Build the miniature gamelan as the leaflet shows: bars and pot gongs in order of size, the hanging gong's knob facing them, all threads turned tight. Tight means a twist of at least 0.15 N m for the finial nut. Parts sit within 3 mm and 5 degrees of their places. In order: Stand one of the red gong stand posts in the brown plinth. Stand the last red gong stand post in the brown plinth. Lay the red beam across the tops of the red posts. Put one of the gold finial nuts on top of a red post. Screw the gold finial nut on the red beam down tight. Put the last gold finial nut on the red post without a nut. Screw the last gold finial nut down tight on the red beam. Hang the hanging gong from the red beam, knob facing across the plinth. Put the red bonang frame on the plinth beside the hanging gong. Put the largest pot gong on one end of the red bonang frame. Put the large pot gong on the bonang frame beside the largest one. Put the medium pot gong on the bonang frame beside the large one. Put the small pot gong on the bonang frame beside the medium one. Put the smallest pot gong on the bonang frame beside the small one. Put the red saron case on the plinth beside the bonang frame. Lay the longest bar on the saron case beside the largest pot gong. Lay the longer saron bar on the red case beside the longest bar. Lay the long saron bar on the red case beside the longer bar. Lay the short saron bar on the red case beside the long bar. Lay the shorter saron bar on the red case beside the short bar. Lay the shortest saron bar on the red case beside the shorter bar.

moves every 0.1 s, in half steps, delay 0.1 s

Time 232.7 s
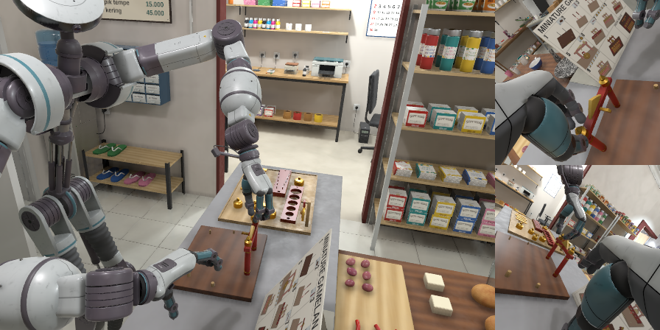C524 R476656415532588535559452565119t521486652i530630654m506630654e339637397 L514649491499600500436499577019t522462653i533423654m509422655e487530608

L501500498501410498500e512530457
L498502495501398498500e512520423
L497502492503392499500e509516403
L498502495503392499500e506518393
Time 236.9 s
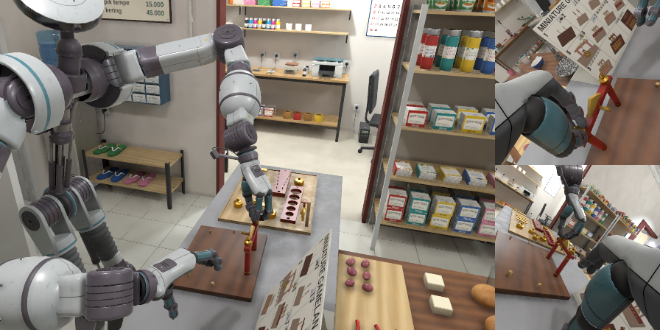C524 R476656415532588535559452565119t521486652i530630654m506630654e339638397 L514650491500600501445500584004t523454652i533432653m509428654e488533609

L499512502501528503500e493462463
L500512500501526503500e497482475
L500512500502526501500e506526511
L500512500502526501500e515570544
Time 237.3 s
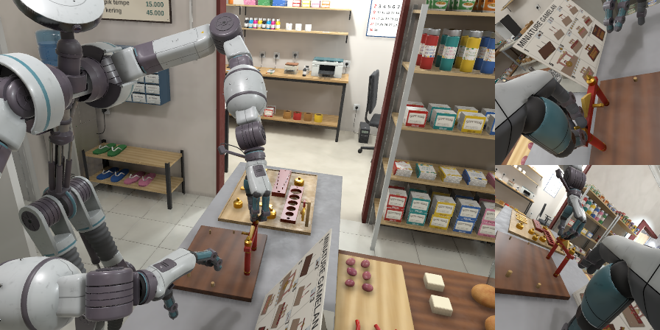C524 R476656415532588535559452565119t521486652i530630654m506630654e339638397 L514650491500600500467500594004t523454652i533432653m509428654e486525603

L500512500501528503500
L501512503501530503500
L501512503501538503500
L500512500501548503500
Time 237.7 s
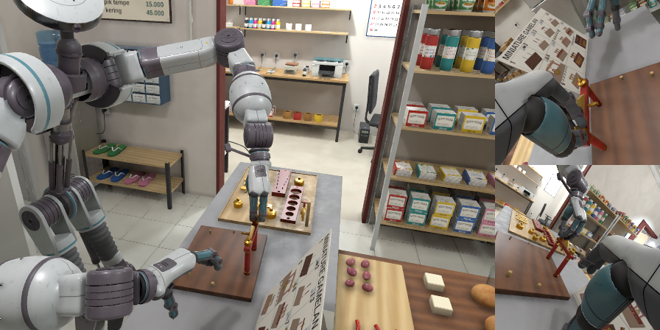C524 R476656415532588535559452565119t521486652i530630654m506630654e339638397 L515649491500600500487500599004t524454652i533432653m509428654e489540613

L499512502499552504500
L501512503499556502500
L500514500501568503500e508572467
L500514500504580501500e510560440
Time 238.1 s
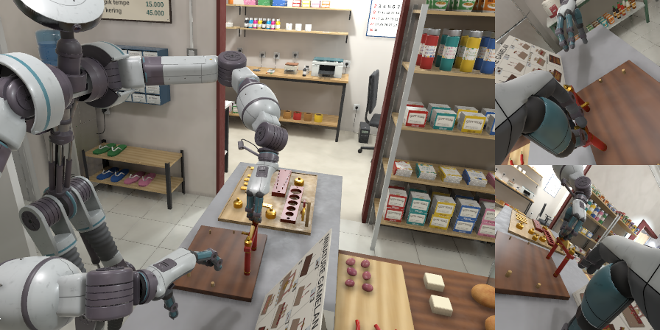C524 R476656415532588535559452565119t521486652i530630654m506630654e339637397 L515649491500600499524501597004t524454652i533432653m509428654e490560617

L501514498504592501500e511550416
L501514498504600501500e510538395
L501514498504606501500e507524381
L501512498504606501500e501512374
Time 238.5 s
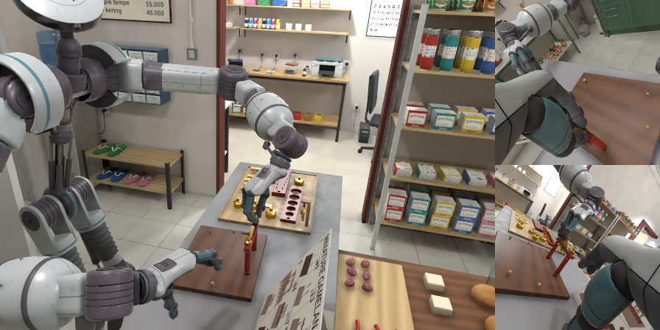C524 R476656415532588535559452565119t521486652i530630654m506630654e339638397 L515649491500600498584501554004t524454652i533432653m509428654e492571596

L501512498504606500500e494500376
L499512497504606500500e490484381
L498512499504580500500e490484415
L498512499504538500500
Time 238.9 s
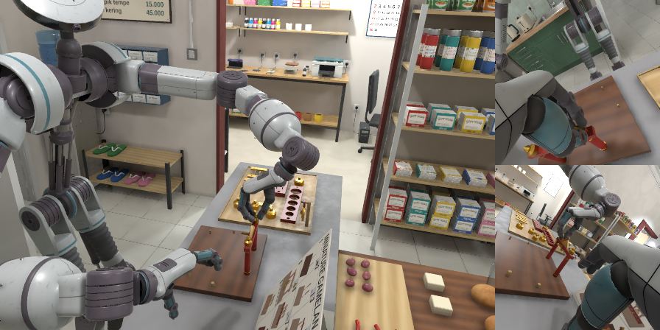C524 R476656415532588535559452565119t521486652i530630654m506630654e339637397 L515650491499600498599501487004t524454652i533432653m509428654e491570577

hold
hold
L499510502m500508496
L500504500t500493498i500502499m500504498
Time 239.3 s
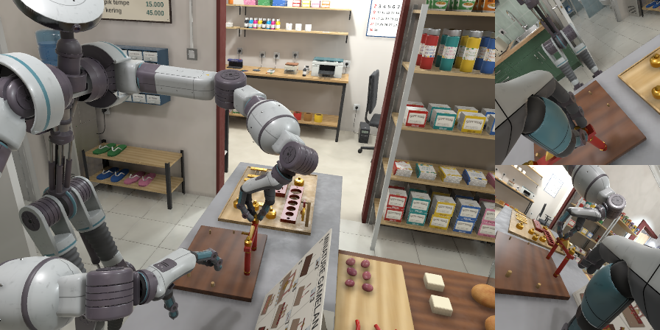C524 R476656415532588535559452565119t521486652i530630654m506630654e339637397 L515650491498600499596501471003t524454652i533432653m509428654e491569572

L499496502501500498500t500501500i500499500m500501500
L499496502m500499500
L499496502501492498500t500501500
L498500499500456500500i500499500m500499500
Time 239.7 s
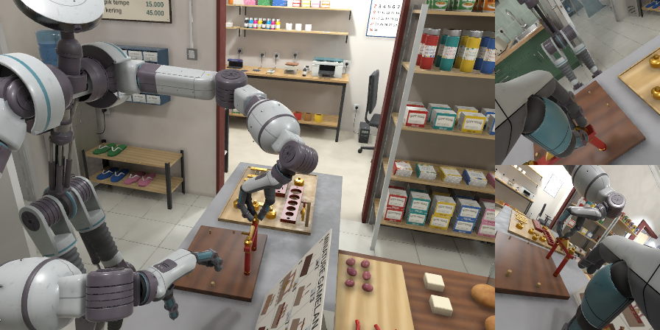C524 R476656415532588535559452565119t521486652i530630654m506630654e339638397 L515649491499600500596501471006t524455652i533430653m509427655e491568573

L500502500500416500500t500501500i500498500m500498500e509506578
L500504504500396500500t500503500i500497500m500497500e508500608
L500502504497390501500i500497500e504494624
L499500504496390500500t500501500
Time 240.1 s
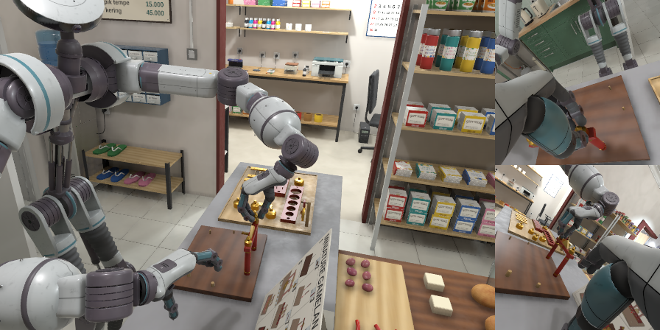C524 R476656415532588536559452565119t521486652i530630654m506630654e339638397 L515649491501600501597499523010t524457652i533428653m509425655e492569586

L499500504496392500500t499502501i500497501m500498500e492480623
L497498501496400500500t498502501i500497501e488462605
L497498501496408500500t498502501
L496502500496420500500t498502500i501498501e488440555
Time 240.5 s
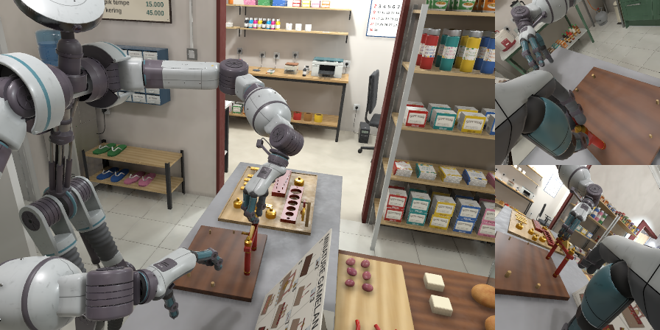C524 R476655415533588535559452565119t521486652i530630654m506630654e339637397 L515649491500600502552498585016t523460653i533425654m509423655e492563609

L498500499494436500500
L500498500496446499500e490418505
L498504499498448499500
L499498497498454499500
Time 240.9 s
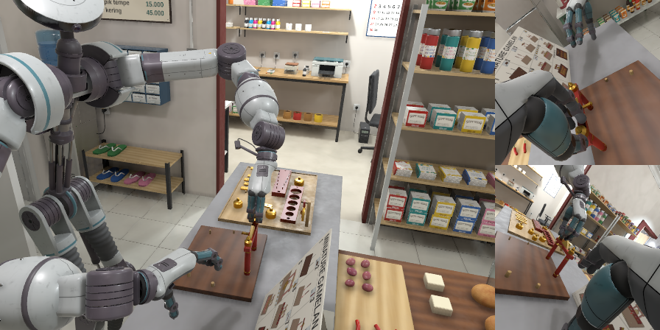C524 R476656415532588535559452565119t521486652i530630654m506630654e339637397 L515649491499600500499500600019t521462653i534423655m509422655e489542614

L498500499498466499500e486402447
L497500501501478498500
L498500499501484498500
L502498501500484500500
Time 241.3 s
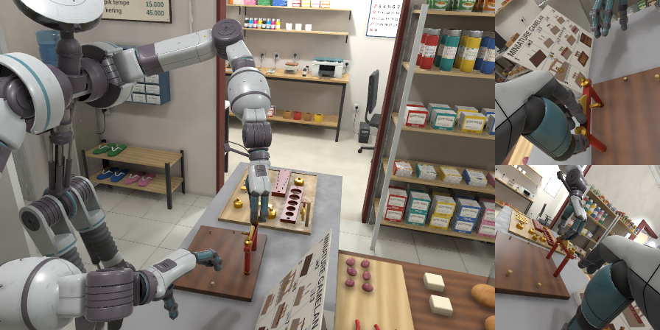C524 R476656415532588535559452565119t521486652i530630654m506630654e339638397 L514649491499600499477500597019t521462653i534423655m509422655e487528606

L501500503502484501500e481444448
L499500502503484499500e487464467
L496502499500484500500
L498502499500484500500
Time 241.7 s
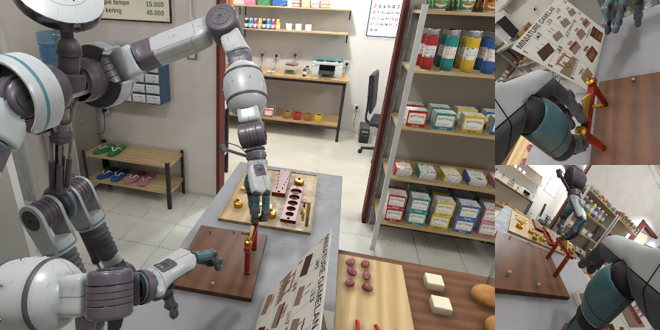C524 R476656415532588535559452565119t521486652i530630654m506630654e339637397 L514649491499600500465500594019t521462653i534423655m509422655e483516596

L504500501500482500500
L504498501500482500500
L500500500500484500500
L499500497501484498500
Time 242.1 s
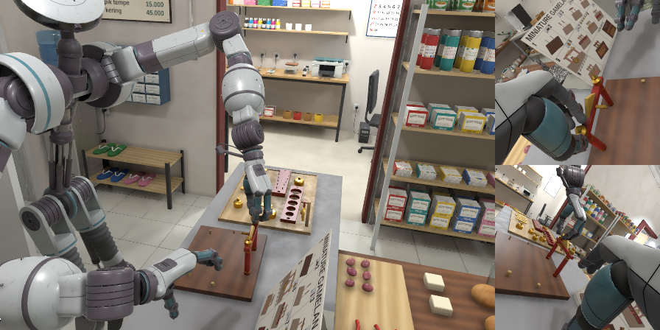C524 R476656415532588535559452565119t521486652i530630654m506630654e339637397 L514649491499600500454500589019t521462653i534423655m509422655e485524603

L499502497500472500500
L500502500500448500500e512550519
L502500501500426500500
L499498497501410498500e513534466
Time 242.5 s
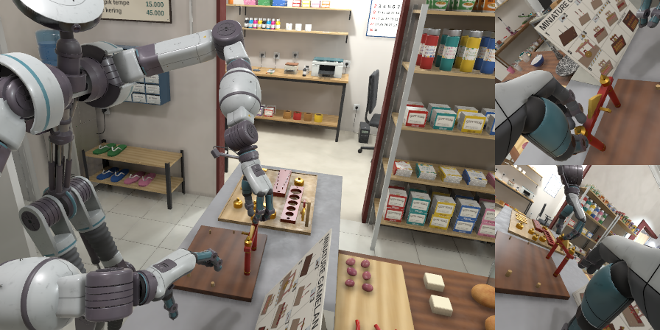C524 R476656415532588535559452565119t521486652i530630654m506630654e339637397 L514649491498600500434499575019t521462653i534423655m509422655e487532608

L497502497501398498500e512522430
L497502492501394498500e510516407
L498500493503392499500e506516395
L499502497504392500500
